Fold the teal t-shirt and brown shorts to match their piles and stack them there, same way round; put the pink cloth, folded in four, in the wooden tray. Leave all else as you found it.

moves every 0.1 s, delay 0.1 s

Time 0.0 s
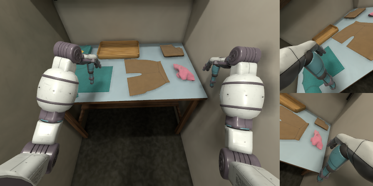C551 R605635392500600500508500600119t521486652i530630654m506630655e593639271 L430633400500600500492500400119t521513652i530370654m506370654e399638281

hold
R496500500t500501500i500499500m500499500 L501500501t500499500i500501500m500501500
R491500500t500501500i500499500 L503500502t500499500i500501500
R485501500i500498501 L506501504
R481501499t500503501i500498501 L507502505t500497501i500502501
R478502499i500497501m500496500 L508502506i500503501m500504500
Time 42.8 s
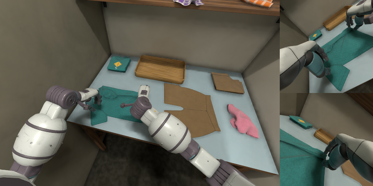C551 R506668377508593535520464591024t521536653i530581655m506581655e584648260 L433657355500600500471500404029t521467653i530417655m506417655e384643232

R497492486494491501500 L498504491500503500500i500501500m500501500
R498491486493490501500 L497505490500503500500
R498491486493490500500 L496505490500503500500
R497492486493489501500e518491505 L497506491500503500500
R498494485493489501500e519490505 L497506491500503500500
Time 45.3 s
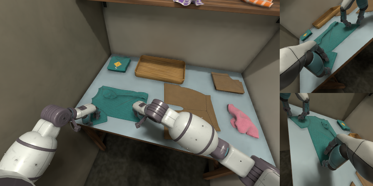C551 R498674343500600500450500586025t521535653i530581655m506581655e609636261 L429673340500600500454500411026t521465653i530419655m506419654e377638213

hold
R500501501500500501500 L500501500
R500502501501500501500 L500503500501500500500
R500504500502500501500 L500504500502500499500
R500505500502500501500 L500504500502500499500
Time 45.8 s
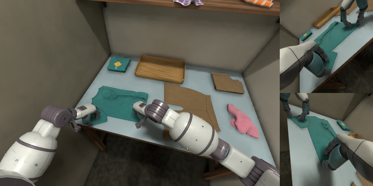C551 R498675344499600501450498586025t521535653i530581655m506581655e610636260 L429674340501600501454501411026t521465653i530419655m506419654e377638212

R500505500502500501500 L500505500502500499500
R500505500502500501500 L500505500502500499500
R500505500 L500504500502500499500
R500504500501500501500 L500503500
L500503500
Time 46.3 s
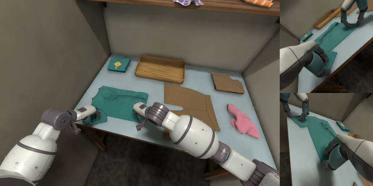C551 R498677344498600504450496586025t521535653i530580655m506581654e610637258 L429676341502600504454505411026t521465653i530419655m506419654e378638211

hold
hold
R500503502t501501501i500498500m500498500 L500503501t501499500i500502500m500502500
Rt501502500m500499500 L501503502m500501500
R499504503t501507499i500496499m500497499 Lt501494499i500504499m500502499
R499504503t502512497i500493498m500496499 L501503503t501489498i500507498m500503499
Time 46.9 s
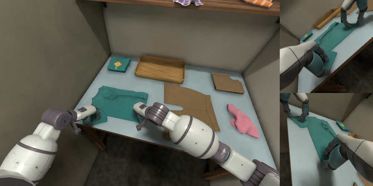C551 R498677345497600504450495586022t521536653i530578654m506579654e610637259 L429676341502600504454504411024t521465653i530421655m506420654e378638211

R499504503t502512497i500493498 L501503503t501488497i500507498m500504499
R499503503m500497499 L501502503
Lt501495499i500503500m500502500
R499501502t500502500i500498500m500499500 L501501502i500502500m500502500
Rt500502500m500499500 L501501502t500498500
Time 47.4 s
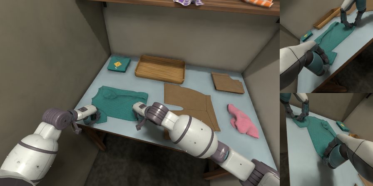C551 R498677345497600504450495586005t522548650i530571652m506575653e609637258 L430676342502600504454505411006t522453650i530428653m506425653e379639211

R499501502 L501501502t500497500i500502500m500502500
R499501502t500502500i500498500m500498500 L501501502i500502500m500502500
R499501502t500502500 L501501502t500497500i500502500m500502500
Rm500498500 L501501502t500497500i500502500m500502500
R499501501t500503499i500498499m500498500 L501501502i500503500m500502500
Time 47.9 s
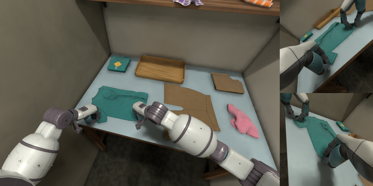C551 R497677346497600504450495586001t522549651i530569653m506572653e609637259 L430676343502600504454505411000t522450651i530431653m506428653e379639212

R499501501 Lt500497499i500503499m500502500
Rt500503499 Lt500496499i500504499m500502500
L500501500m500502500
hold
Lt500495499i499504499m500502500
Li499505499
hold
Lt501495498i500506498m500502499
Lt501494498
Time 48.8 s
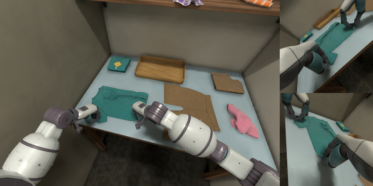C551 R497677346497600504450495586000t522550650i530569652m506571653e608637259 L430676343502600504454505411000t521449651i530432654m506432653e379639213

hold
Lm500501500
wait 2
R500498501500502500500 L500497501
R500494501500504500500 L500493501
R500491502500505500500 L501489503
R501490502500506500500 L501487503500499500500e502502505
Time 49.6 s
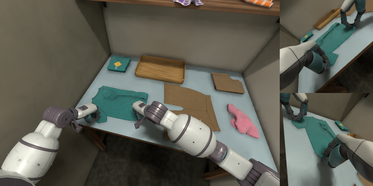C551 R497675347497600504454495589000t522550650i530569652m506571653e607638259 L430674343502600504454505411000t521447651i530433653m506433653e378639214

R501492502500507500500 L501485504e503503506
R501494502499508499500 L502484505500499500500e501502509
R500494503499509499500 L502484508499498500500
R500494503498509499500 L502485509498497501500
R500496503498508499500 L502485510498497501500
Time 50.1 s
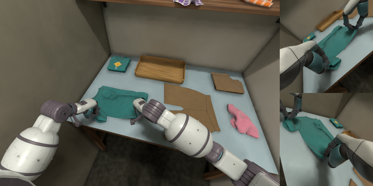C551 R498671348498600503468497595000t522550650i530569652m506571653e602641259 L431665347502600503457504410000t521447651i530433653m506433653e379640219

R500497503499508499500e490503504 L503486511498498501500
R500498503499508499500 L503488511498498501500
R500498503499507499500 L503489510498498501500
R500499502499505499500 L502491509499498501500
R500500501499504500500 L502493507499498500500
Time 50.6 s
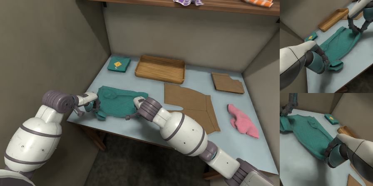C551 R498670349500600500480500598000t522550650i530569652m506571653e597642260 L433659352500600500460500408000t521447651i530433653m506433653e380641229

R500500501 L501497504
L501499501500500500500
R500500500500500499500 L500500500
hold
hold
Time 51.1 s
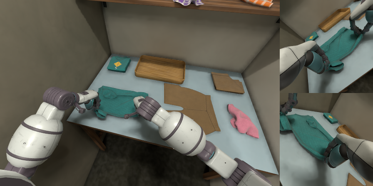C551 R498670349500600500482500598000t522550650i530569652m506571653e596643261 L433658353500600500461500408000t521447651i530433653m506433653e380641231

hold
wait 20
R500499501500502500500 L501498503500499500500
R501499501499504500500 L501495506
R501499502499505500500 L501493508500498500500
R501499502499505500500 L502492509500498500500
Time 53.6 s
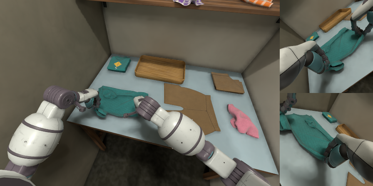C551 R498670350500600499486501599000t522550650i530569652m506571653e595643261 L433657355500600500462500407000t521447651i530433653m506433653e381642233

R500498502499506500500 L503491511500497500500
R501498502499507500500 L502491513500497500500
R502499503499508500500 L503492515500497500500
R501499503499509499500 L503493516499497501500
R501498504499510499500 L504493518499497501500
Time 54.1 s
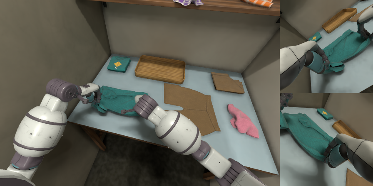C551 R498669351500600497500503600000t522550650i530569652m506571653e589646261 L435652362500600499468499405000t521447651i530433653m506433653e384642243

R502498505498510500500 L504494520498496501500
R502499506498510500500 L505495521498496501500
R502499506498510500500e489501505 L506496522497496501500
R503499506499510500500 L506499523497496501500
R503499507499511500500 L505501524497495501500t500507503i500497502m500498502e516501526
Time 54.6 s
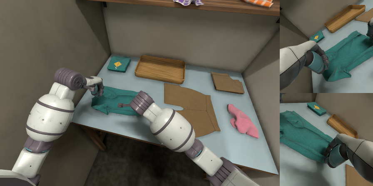C551 R500668354498600494519506598000t522550650i530569652m506571653e583647263 L438650374499600494475494403000t521447651i530433653m506434653e389642258

R503501506498511500500 L506505523497495501500t500503503i500501502m500501502
R502501507498511500500 L506506523498496500500i500502501m500502501
R502501507498511500500 L505508522498496501500t501501500i500502499m500500501
R502502507498511500500 L505510521498495501500t501494498i500505498m500502499
R502501506499509500500 L505508516498496501500t502490497i500507498m500504499
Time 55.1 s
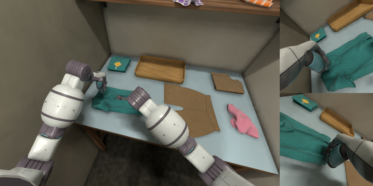C551 R501669358496599491539510592000t522550650i530569652m506571653e575648264 L441654385498599489484488402000t521450653i530434654m506434655e397642270

L503504508t501487496i500509497m500505498
Lt501493498i500506498m500502499
Lt501498500i499503499m500499500
L500500500500500500500t501499499i500502499
hold
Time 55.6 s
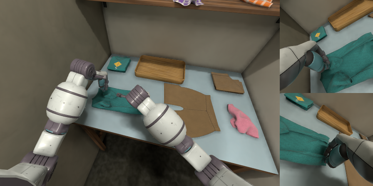C551 R501669358496599491542510590000t522550650i530569652m506571653e573649265 L441655387498599488485487402000t521449653i530435655m506436654e399642272

Lt500498499i500502499
L500500500
hold
L500500499
L501502497500499500500t501500500i500499500m500498501
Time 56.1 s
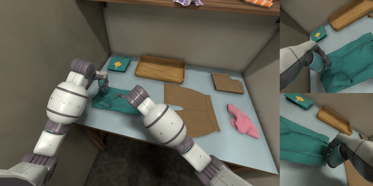C551 R501669358496599491542510590000t522550650i530569652m506571653e573649265 L441655387498599487485487402000t521449653i530435654m506436654e399642272

L502504495501498500500t501502500i500498500m500497500
L502505493501497500500t500507500i500493500m500492500
L502506491501496500500t500504500i500497500m500497500
L502508490502496500500t500505501i500495501m500495501
L503510490502496500500i500498501
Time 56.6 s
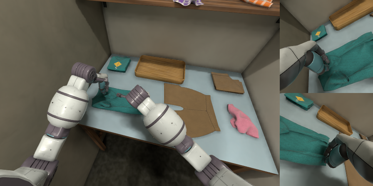C551 R501669358496599491542510590000t522550650i530569652m506571653e573649265 L442657384499599489490489401004t521454653i530430655m506430654e399644268

L503511489502495500500t501506500i500495500m500494500
L503511489502495500500t501501500i500499500m500498500
L502512489502495500500t500504500i500496500m500496500
L501512490502495500500t500506500i500494500m500494500
L501514490501494500500t500509500i500491499m500491500
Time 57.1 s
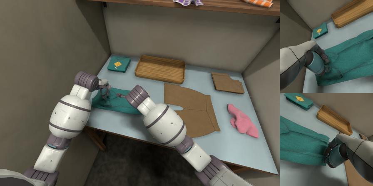C551 R501669358496599491542510590000t522550650i530569652m506571653e573649265 L444664378500600493500493400016t521460653i530424655m506424655e402648257

L501514490500494500500t500510500i500490500m500490500
L501513492500495500500
L501512495500497500500
L500512498
L500511500
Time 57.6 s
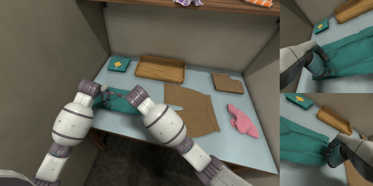C551 R501669358496599491542510590000t522550650i530569652m506571653e573649265 L444671375501600493507493400035t521470653i530414655m506414655e404651251

L500510500
L500508500
hold
hold
Lt500499500i500502500
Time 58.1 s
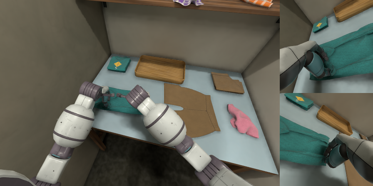C551 R501669358496599491542510590000t522550650i530569652m506571653e573649265 L444674375501600493507493400035t521469653i530415655m506414655e404651250

Lt500498500m500502500
Lt500499500m500501500
Lt500497500i500503500m500504500
Lt500496499i500504499m500501499
Lt501489498i499508498m500503499
Lt502483496i499512497m500505499
Lm500505499
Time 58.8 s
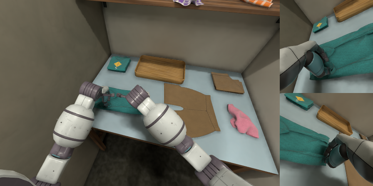C551 R501669358496599491542510590000t522550650i530569652m506571653e573649265 L444674375501600493507493400017t522459651i529424653m506418654e404651250

Lt501489497i500507498m500504499
Lt500494498i500505499m500504499
Lt500496499
Lt500496499i500504499
Li500504499m500502500
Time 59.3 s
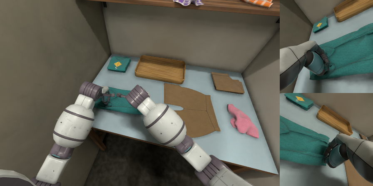C551 R501669358496599491542510590000t522550650i530569652m506571653e573649265 L444674375501600493507493400002t523450649i529430652m506425652e404651250

Lt500495499i500505499m500502500
Lm500503500
Lt500494499i500506499
Lt500493498i500507498m500502500
Lm500502500
Lt500492498i500508498m500502500
Lm500502500
hold
Lt500490497i500510497m500502500
Lm500502500
hold
Lt500489496i499511496m500502499
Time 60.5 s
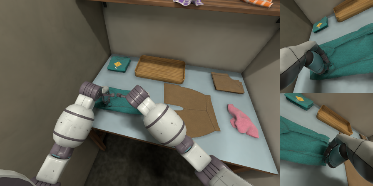C551 R501669358496599491542510590000t522550650i530569652m506571653e573649265 L444674375501600493507493400000t523449651i530431654m506432652e404651250

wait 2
Lm500501500
hold
R500500501 L500496500500499500500
L499493501
R501501502499501501500 L499490502500498500500
R501501502 L498489503
R501501503 L498487504500498500500
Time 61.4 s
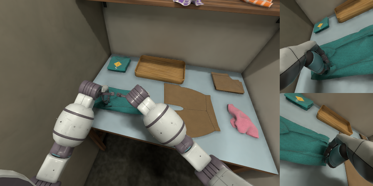C551 R501669359495599490543511590000t522550650i530569652m506571653e573649265 L444671375501600493509493401000t523449651i530431654m506432652e405651252

R501501503500501500500 L498487505500498501500
R501502503499501500500 L499489506500497500500
R501502503 L499491507499497500500
R501502503499501500500 L498493511499496500500
R501502503499501501500 L498494515499496500500
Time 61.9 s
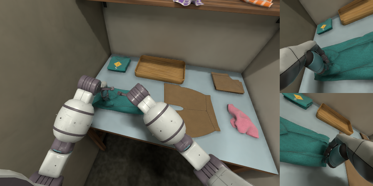C551 R502670360495599489544512589000t522550650i530569652m506571653e572648266 L443666378501600493513493401000t523449651i530431654m506432652e406650256

R501502503 L498495518498496500500
R501502503499500500500 L499495519498495500500
R501502503499500500500 L500497519499495500500
R501502503499500501500 L500499518499496500500
R501502502 L500501516499497500500
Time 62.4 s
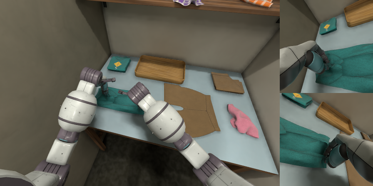C551 R502671362494599487544515588000t522550650i530569652m506571653e572648266 L442663388502599490522490403000t522449651i530431654m506432652e411649268

R500502502499500501500 L500503514499497500500
R500503502 L500505513499497500500
R501502502 L500506513499497500500
R501502502 L500507511499498500500
R501502501499501500500 L501506509499498500500
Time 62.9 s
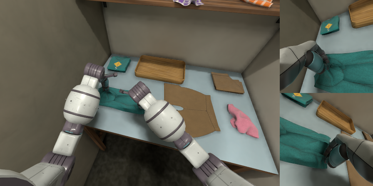C551 R502672363493599486544516588000t522550650i530569652m506571653e571648267 L442665394503599488527487405000t522449651i530431654m506432652e415647273

R500502501 L501506507
L500505506500499500500
L500503504
hold
hold
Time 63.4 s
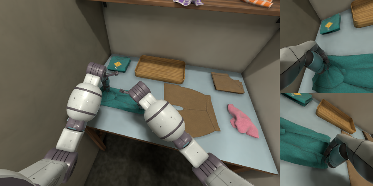C551 R503673363492599485545517588000t522550650i530569652m506571653e571648267 L442668398504599486529486405000t522449651i530431654m506432652e416647276

hold
hold
L500502501
R500501501 L501505503
L501507504
R501501502 L501508504
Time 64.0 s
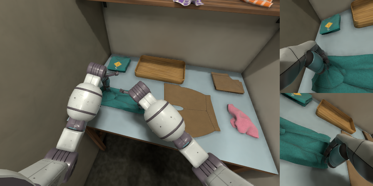C551 R503673363492599485545517588000t522550650i530569652m506571653e571648267 L443669399504599487529486405000t522449651i530431654m506432652e417647276

L501507504
L501505503i500510496
R500500501 L500503502t500492497i500509497
L500501502t500493498m500500501
R501500502 Lt500496499i499506498m500498501
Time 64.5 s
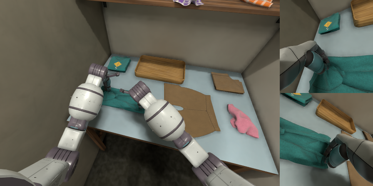C551 R503674364492599485545517588000t522550650i530569652m506571653e571648267 L443672401504599487529486405000t522449651i530431654m506433652e418646277

Ri499498500 L500499501t499503501i499500500m500496502
R501500501t500500501i500499501 L499500501t499508501i500495500m500494501
R500499501t500494502i500504501m500504501 Lt499507502i500496500m500497501
R501499501t500490503i500507502m500505502 L499499501t500509501i500493500m500495500
Rt500492502i500506501 L500499501t500504501i500498501m500498501
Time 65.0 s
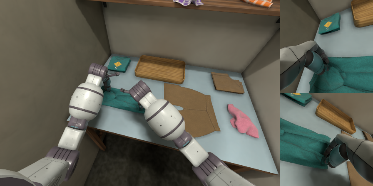C551 R503673365492599485545517588003t521548652i530571653m506573653e571648268 L443671401504599487529486405009t521456653i530427654m506427654e418646277

R501500501t500492501i500506501m500505501 L500500502t500505500i500495500m500495500
Rt500497500i500501500m500501500 Lt500501500i500499500m500498500
R500500502t500495500i500504500m500504500 L499499501t500504500i500496500m500495500
R501499502500499500500t500499500i500501500m500501500 L499499501t500501500i500499500m500499500
R503496505502498499500t500496500i500504500m500504500 L500496502501500500500t500504500i500496500m500496500
